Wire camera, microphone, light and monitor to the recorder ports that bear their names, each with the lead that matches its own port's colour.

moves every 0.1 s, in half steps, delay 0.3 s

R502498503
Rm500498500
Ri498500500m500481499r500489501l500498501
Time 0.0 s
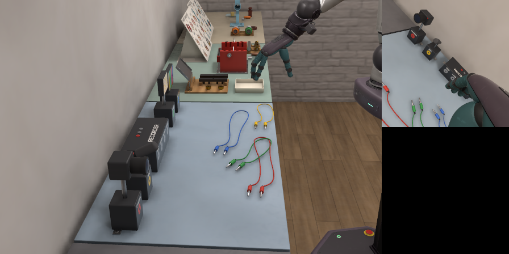C525 R564630621500600500401500487096t515488623i521606624m504606625r487607622l472604602e666546662

Ri496500500m500456485r500458494l502476507
Ri495500500m502446462r502437467l506446496
Rm502461457r503451448l507440468
Ri498500500m502484470l505463455
Rl501490466
Rm500499494
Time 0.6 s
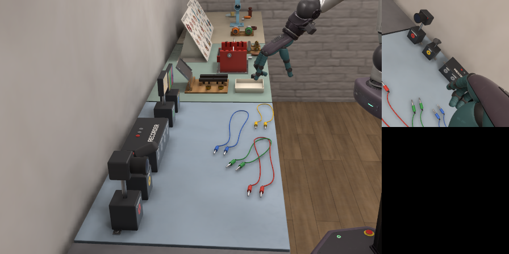C525 R564630621500600500401500487080t515488623i517606624m504560608r488560612l474575609e666546662

Rm500500496r500500498l500502495
Rm500500497r500501496l501501497 B503501498
B512505493
Rr500500498l500500499 B525509485
Rr500500499 B538513478
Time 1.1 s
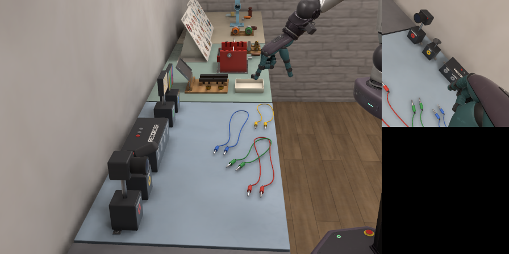C525 R564630621500600500401500487072t515488623i515605624m506544576r490539570l478539562e666546662

B548517473
B555519469
B559520466
B560521465
B558520466
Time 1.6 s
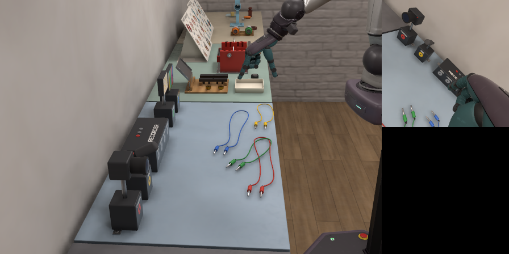C525 R547630622500600500400500493072t515488623i515606624m506544574r490540566l479539560e651546656

B554519468
B548516472
B539513477
B528510483
B515506491
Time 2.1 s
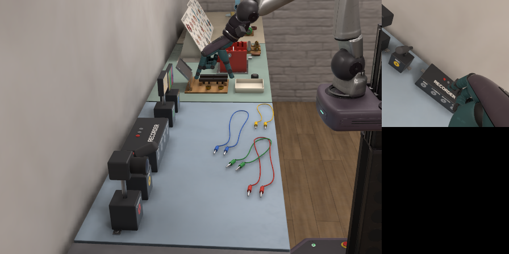C525 R512630626500600500400500506072t515488623i515606624m506544574r490540566l479539560e620546648

hold
hold
hold
hold
hold
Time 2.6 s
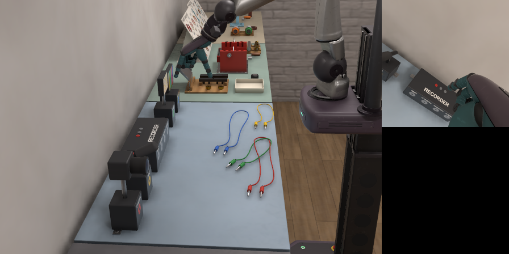C525 R498630630500600500401500511072t515488623i515606624m506544574r490540566l479539560e608546646

hold
hold
R504498502
hold
hold
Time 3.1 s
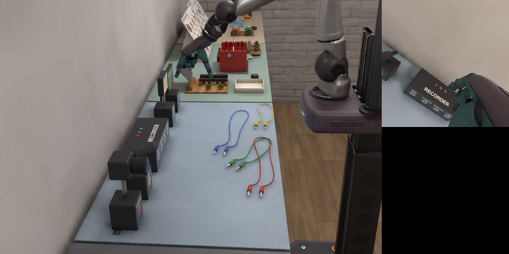C525 R498630630500600500401500511072t515488623i515606624m506544574r490540566l479539560e607546646

R508512507t500510502i500490502
R514530514t500512501i500489501
R528564529498500501500t500513501i500487500
R538594539496500501500t500509497i500488492
R551620549488502502500t500510491i500487484
R554632552484502502500t501512483i501489484
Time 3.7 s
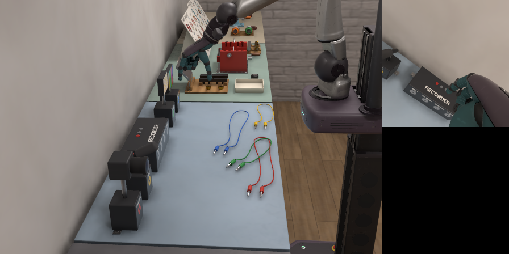C525 R499633631500600500401500511056t515498625i515595625m506544574r490540566l479539560e607546646

R553624550481504502500t500509486i501490491
R546610545482504504500t500511491i501490497
R541598542482504504500t501511497i501489500
R542604543482502504500t501510499i500495500
R547612547480502503500t500504499i500498499
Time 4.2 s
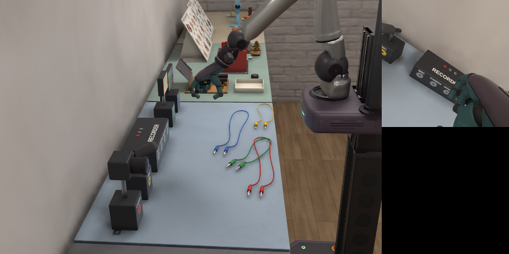C525 R509659641499600491401500512029t516515609i516574608m506544574r490540566l479539560e602547648

R551624551477504503500t500508496i502489494m500500498r500500498l500500498
R555632553475504504500t501500500i500498500m501500500r500500499l501500500
R557634552478504505500t501501501m500500501
R554630549482504504500t501506498i501496499m500500499l500500499
R545606541490502503500t500501500i500502500m499500500r500500501l499500500
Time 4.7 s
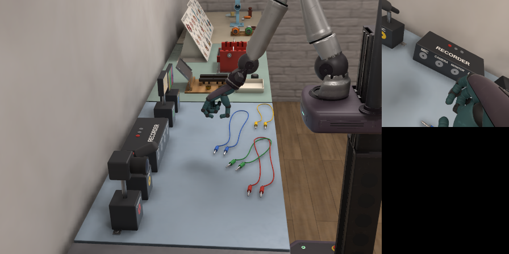C525 R519684650497597476401500514009t517529605i518562605m506544573r490540565l479539559e588554670

R532576528t500498501l500500501
R521544517498500501500i499504502m500500501l500500501
hold
hold
R503500500
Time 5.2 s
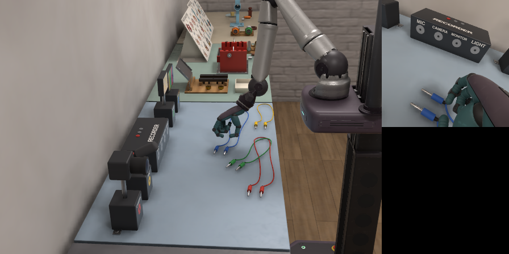C525 R528708659494594466401499516010t518529606i518565607m506544574r490540566l479539560e575577699

R502500499
hold
hold
hold
R504498499
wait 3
R502500499
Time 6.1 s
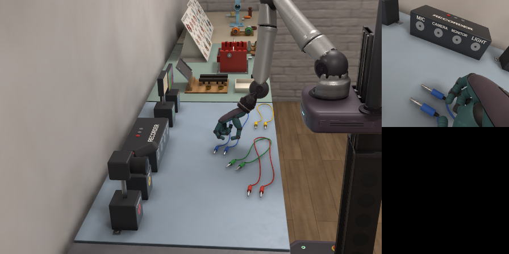C525 R529710659494594466401499516012t518528607i518565608m506544574r490540566l478539560e574580701

R500502490500504500500
R499506483500510500500
R498516471499516498500
R499526467499520498500
R500534474500516500500
R502538486
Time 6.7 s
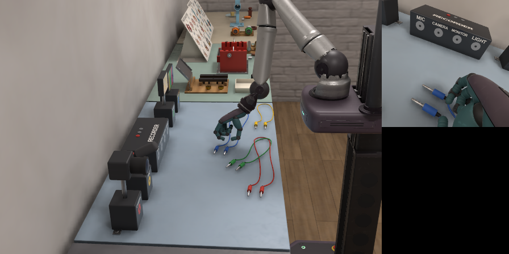C525 R528710658493594466402499518012t518528607i518565608m506544574r490540566l478539560e572580699

R502534496
R502526499
R503514500
R502506499
hold
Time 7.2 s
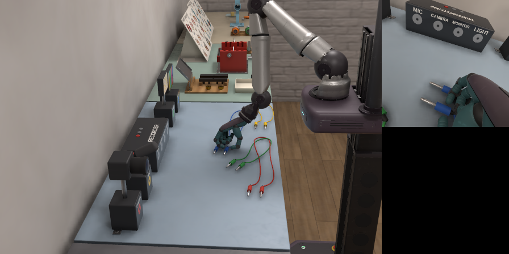C525 R528717653490594467404500528012t518528607i518565608m506544574r490540566l478539560e562588696

hold
R500504500t499505500i500495500
R497502500
R496502501
R496502501i501495501
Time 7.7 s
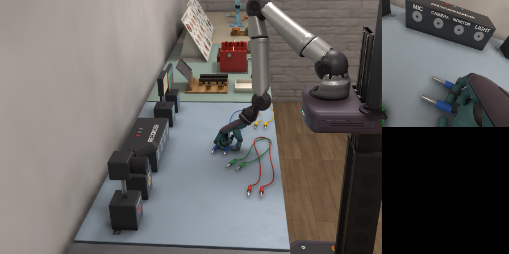C525 R528718653490594467404500528011t518528606i518565608m506544574r490540566l478539560e561589696

hold
R499500498t500500501i500500501
R499488498t500504498i500496497m500500499r500500499l501500499
R492472499500504500500t501511495i502491494m500500497r500500497l501500497
R470460504499520496500t502512493i503488492
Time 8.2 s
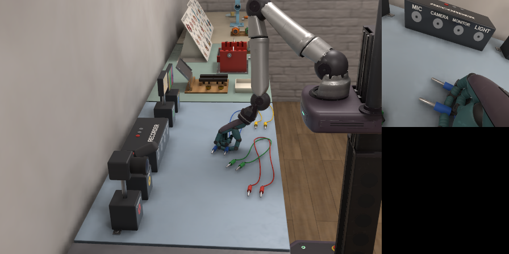C525 R527718654490594467404500528004t518532606i519559608m506543574r490540566l478539560e561589696

R448456505498540494500t501507496i501493496m500500497r500500497l501500497
R437464507496556488500t501506498i499493498m500500497r500500497
R437474504490564485500m500500497r500500497l500500498
R443482505488568482500t501508497i500492497m500500497r500500497l500500498
R444488506485570481500t501510495i501490494m500500497r500500497l500500498
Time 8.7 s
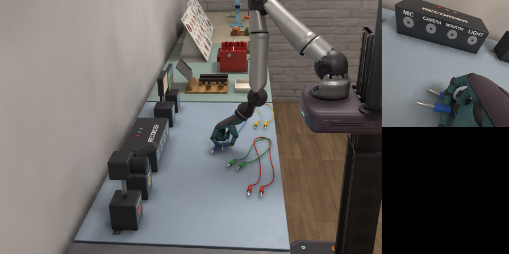C525 R522713654489594468407502538001t518534605i522557606m506544571r490540563l479539557e562582690

R445490505482570484500t502512494i502488493m500500497l500501498
R444490504480568485500t502513493i503487492m500500497r500501498l500501498
R448490503480564488500t502515492i502486491
R450490501481558492500i502485490m500501498r499501498l500501499e488498430
R451492503481558495500i503486491r499501499l500501499e488510489
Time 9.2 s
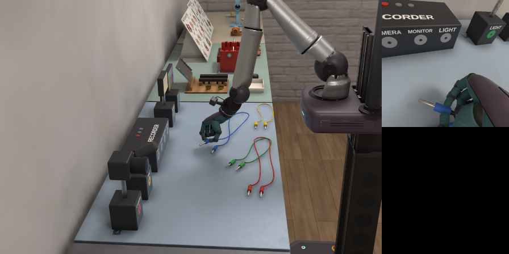C525 R509709656484593466438518577001t518535606i519557608m506544566r491540559l479540553e558574668

R449494507478562495500t502512494i502489493m500501499r499501499e489518537
R445496508475564494500t502510495i502490495r500501499l500501499
R435496508475560497500t501507497i500493496r500501499
R432498508479548499500r500502499
R439502507487530500500
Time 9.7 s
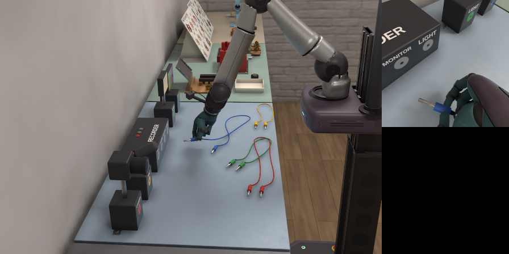C525 R496707656473588462480534592002t518535606i519557607m506545563r490541557l478541551e556574658

R458502505t501509496i502491495
R480502503t501508496
R494500502t501506497i501493496
hold
hold
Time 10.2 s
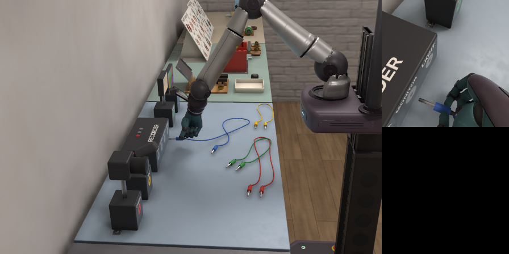C525 R482707657462584461510546588002t518534606i518557608m506545563r490543556l478542551e552581667

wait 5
R502496503
hold
R498496504
R492498503
R487498503
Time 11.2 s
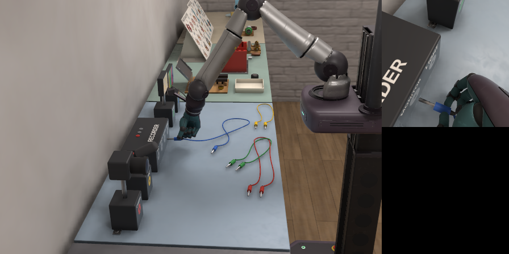C525 R481708657462584461510546588002t518534606i518558608m506545563r490543556l478542551e551582667

R484498502
R481500502
R481500502
R481500502
R481498502
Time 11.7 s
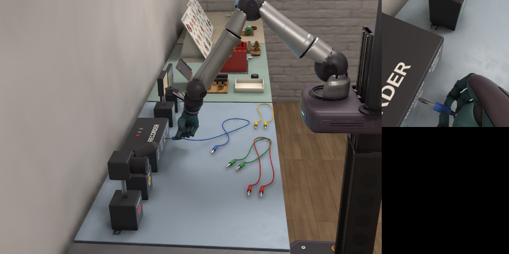C525 R479707658462584461510546588002t518534606i518558608m506545563r490543556l478542551e551583668

R484498502t501507497
Rt502508496i502491495
Rt502510495i502489494
Rt503512494i503488493
Rt503513493i503487492
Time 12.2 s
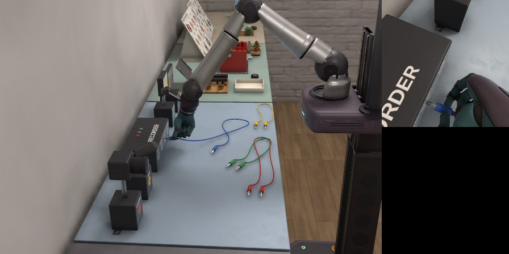C525 R475707658462584461510546588002t517535605i518558608m506545563r490543556l478542551e550585669

Rt502511495i501489494
R500496500t500504498i497496497
R504498502t500499500i499501500
R506498501t500497500i498502499
R508500501
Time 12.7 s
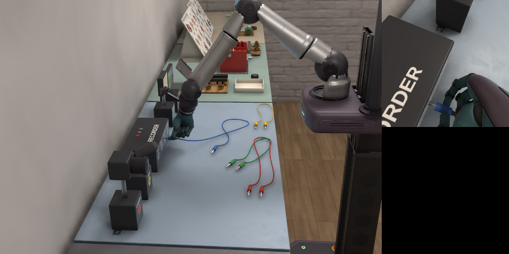C525 R475708658462584461510546588002t517535605i520557608m506545563r490543556l478542551e549585670

R517498499
R523498497
R525496496
R522498495t500502500
Rt500501500i499501500m500499502r500499502l500499501
